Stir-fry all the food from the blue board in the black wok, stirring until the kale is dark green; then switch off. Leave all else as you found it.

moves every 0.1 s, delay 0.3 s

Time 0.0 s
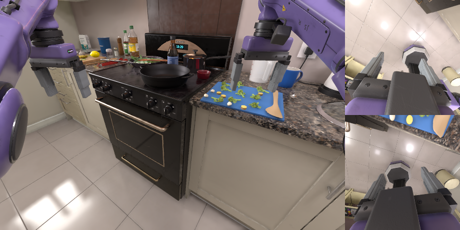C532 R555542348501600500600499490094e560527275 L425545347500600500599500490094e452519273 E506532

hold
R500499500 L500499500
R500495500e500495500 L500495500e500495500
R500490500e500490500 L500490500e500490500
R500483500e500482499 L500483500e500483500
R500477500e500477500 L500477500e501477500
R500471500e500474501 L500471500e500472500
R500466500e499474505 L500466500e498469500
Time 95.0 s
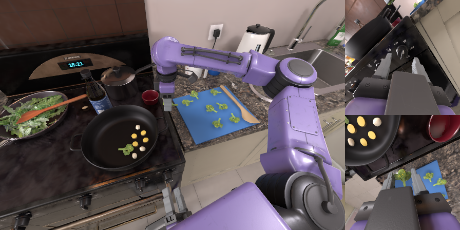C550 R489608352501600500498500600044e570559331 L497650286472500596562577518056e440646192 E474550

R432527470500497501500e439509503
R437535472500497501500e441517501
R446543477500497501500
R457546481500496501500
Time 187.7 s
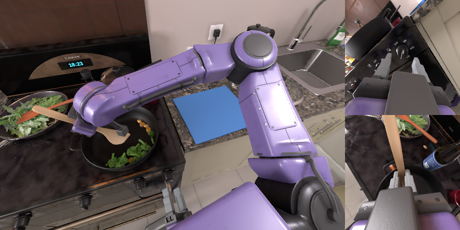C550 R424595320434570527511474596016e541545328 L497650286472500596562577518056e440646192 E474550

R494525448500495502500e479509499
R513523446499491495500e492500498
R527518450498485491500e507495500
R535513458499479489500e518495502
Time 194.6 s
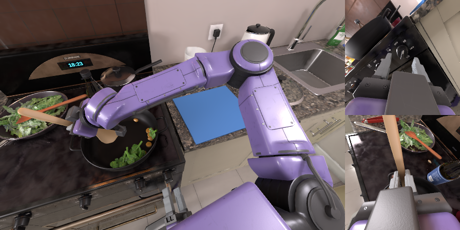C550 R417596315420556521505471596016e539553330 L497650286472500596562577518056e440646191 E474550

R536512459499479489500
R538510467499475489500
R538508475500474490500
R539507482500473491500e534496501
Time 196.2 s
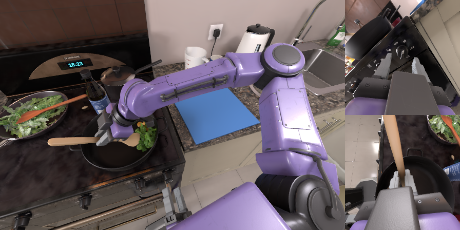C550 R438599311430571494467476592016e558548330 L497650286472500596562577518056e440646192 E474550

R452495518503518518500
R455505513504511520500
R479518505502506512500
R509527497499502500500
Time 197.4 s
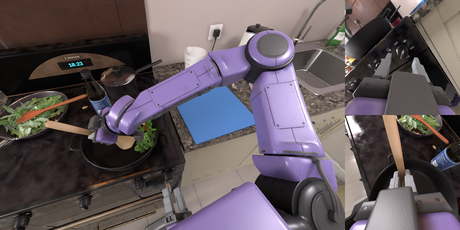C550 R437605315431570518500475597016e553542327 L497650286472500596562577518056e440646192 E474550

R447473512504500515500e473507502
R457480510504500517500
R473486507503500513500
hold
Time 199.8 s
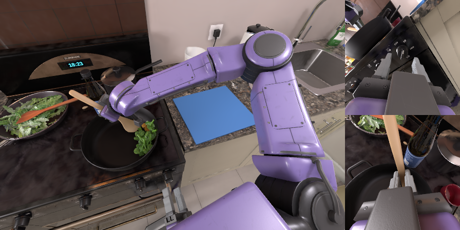C550 R436605343441568543537476590016e548543328 L497650286472500596562577518056e440646191 E474550

R493487447498497498500
R478478454501487500500
R470473463502480503500
R467475475503475505500
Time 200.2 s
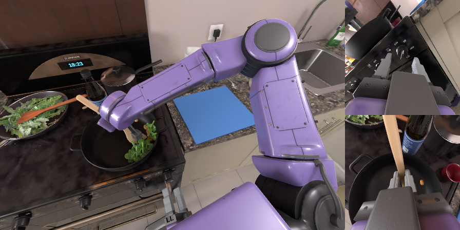C550 R440605331450573547547477585016e544536324 L497650286472500596562577518056e440646192 E474550

R467478483504474507500e503515510
R470483490504474508500
R472486493505475510500
R469489492505478513500
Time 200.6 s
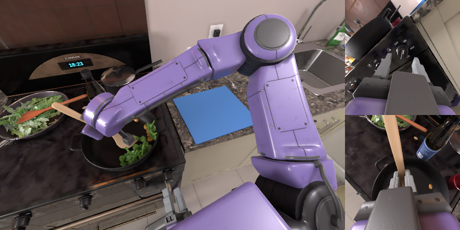C550 R431598322439570537528476593016e542536323 L497650286472500596562577518056e440646192 E474550

R466494487505482515500
R468506475504488514500e482529510
R475518462503492511500e476530508
R493525451501493503500e481520504
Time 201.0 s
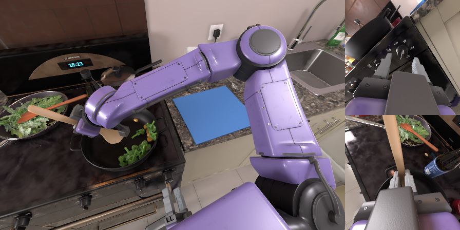C550 R422595319425561524509473596016e542543327 L497650286472500596562577518056e440646192 E474550

R511523446499491496500
R526518449498486491500
R535513455498481489500
R537510464499478489500
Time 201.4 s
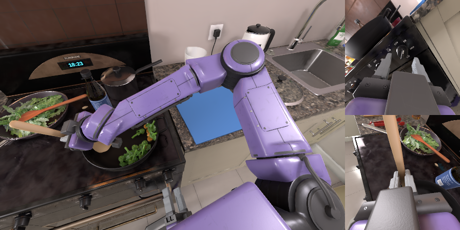C550 R417600307419555518502471596016e537549329 L497650286472500596562577518056e440646191 E474550

R537508473499475490500
R538508480500474490500e531492500
R540506487500474491500e537501504
R547506501501477492500e546511506
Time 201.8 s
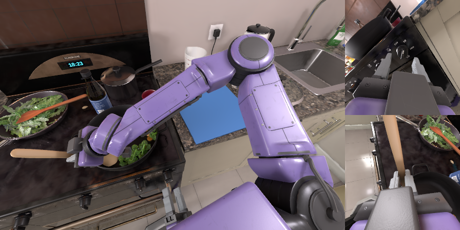C550 R427604295423564502480473594016e542544328 L497650286472500596562577518056e440646192 E474550

R551505516501481492500e554520507
R543502533
R528495544500496496500
R504485546500507499500
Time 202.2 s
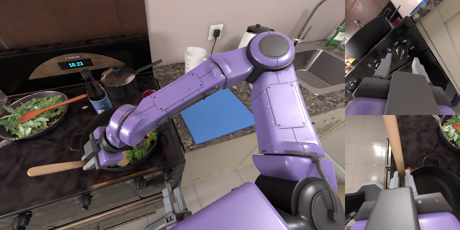C550 R440606293431571485455475586016e555546329 L497650286472500596562577518056e440646192 E474550

R482476543500516501500
R465473536500522504500e478476493
R456475531500525506500
R455480526500526508500
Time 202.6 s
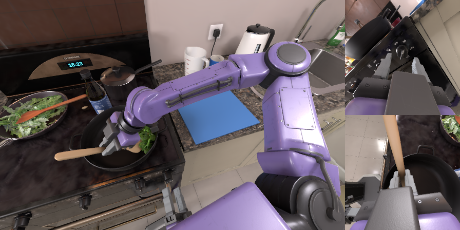C550 R445603306433573485455477586016e563549329 L497650286472500596562577518056e440646191 E474550

R456483524500526510500
R456485521501525512500e460477487
R454488519502522514500
R454499516503516517500
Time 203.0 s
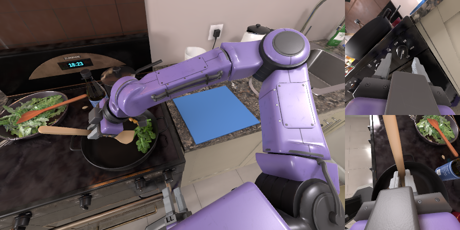C550 R432597314427568503481475595016e553540326 L497650286472500596562577518056e440646192 E474550

R460510512503509518500
R485522504501504509500
R515527496499501498500
R543526488496500487500
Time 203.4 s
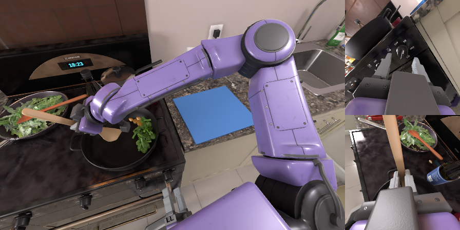C550 R419596320420557520503471596016e542540326 L497650286472500596562577518056e440646192 E474550

R559522484495500481500
R564517483495500479500e532469484
R557511485495500480500
R530494493
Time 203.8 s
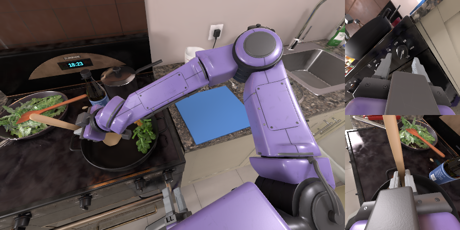C550 R426603318423561519502473596016e545540326 L497650286472500596562577518056e440646191 E474550

R497477500498500495500
R466468508501500504500
R448469512503500512500e472501499
R448475512504500516500e474508503
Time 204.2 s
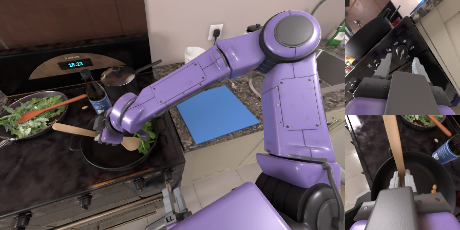C550 R438603315434573517499477597016e551533322 L497650286472500596562577518056e439646192 E474550

R458481510504500516500e481512506
R474487506503500513500e489510506
R487492503
hold
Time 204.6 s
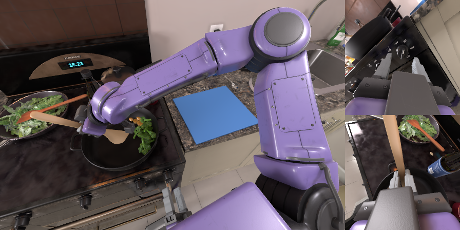C550 R424595318426564519502474596016e544533321 L498650286472500596562577518056e440646192 E474550

hold
hold
hold
R500500500 L496500515
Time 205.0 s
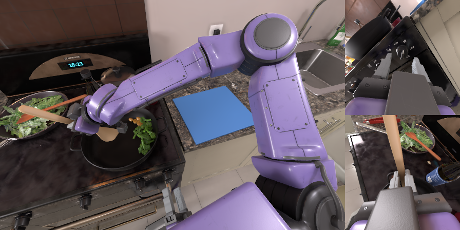C550 R420593319421559520504472596016e542535323 L497650286472500596562577518056e440646192 E474550

L492500528
L490500535
L491500532
L494500521
hold
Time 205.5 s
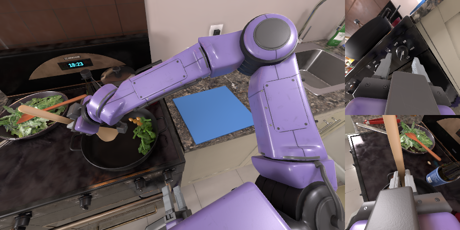C550 R420593319421558520504472596016e542535323 L496650290472500596562577518056e440646195 E474550

hold
hold
hold
L500500500500500500460
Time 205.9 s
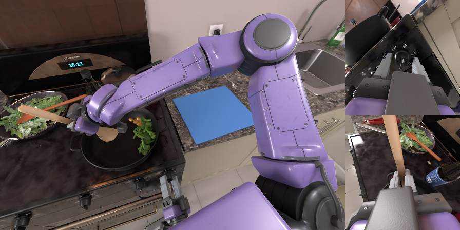C550 R420593319421559520504472596016e542535322 L494650297472500596562577518056e440647197 E474550

L500500500500500500460
L500499500500500500460
L500500500500500500490
L500500500500500500490
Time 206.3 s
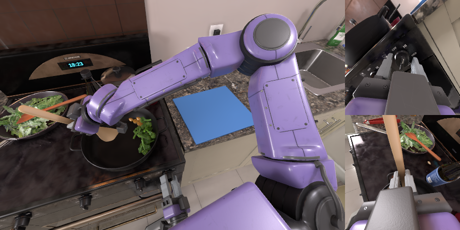C550 R420593319421559520504472596016e542535323 L494650297472500596562577518037e440647198 E474550

L500500500500500500490
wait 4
L500500500505500484500
L500500500510500468500
L500500500514500453500e503500495
L500500500516500446500
L500500500516500444500
L500500500516500445500
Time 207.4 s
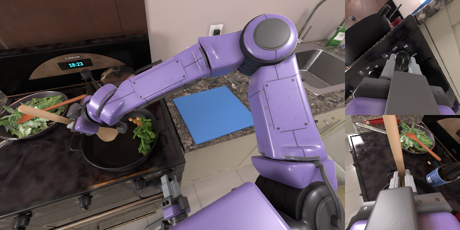C550 R420593319421559520504472596016e542535323 L494650297472500596573565522037e440647197 E474550

L500500500512500459500
L500500500507500475500
hold
hold
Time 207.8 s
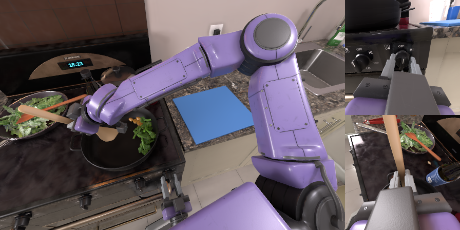C550 R420593319421559520504472596016e542535323 L494650297472500596595512528037e442646195 E474550

hold
hold
L500500500501500497519
hold
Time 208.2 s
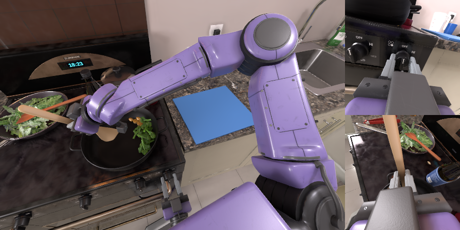C550 R420593319421559520504472596016e542535323 L494650297472500596596498528037e442646194 E474550

hold
hold
L500500499
L502500492
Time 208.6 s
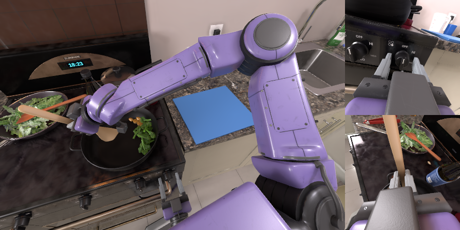C550 R420593319421559520504472596016e542535322 L494650297472500596596496528056e443646194 E474550

L504500484
L508500472
L510499465
L509499470e498496486
L506499481500500500500
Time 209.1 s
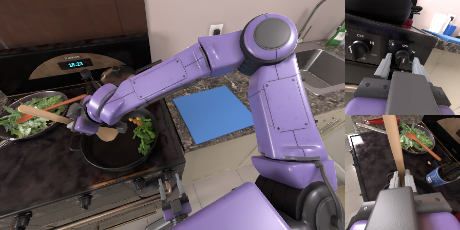C550 R420593319421559520503472596016e542535322 L495650294472500596596495528056e443646192 E474550

hold
hold
hold
hold
